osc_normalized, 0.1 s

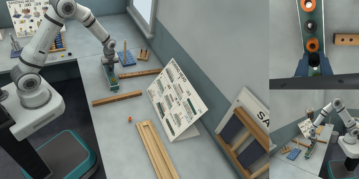R 555 -57 104, 0 0 -100, 90 -45 0, 20. Base. Camera -95 -858 1019, 51 45 -73, 69 -72 4

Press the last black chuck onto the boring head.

[0.000, 0.000, -0.003, 0.000, 0.000, 0.000, 0.99, 0.000, 0.000, 0.000]
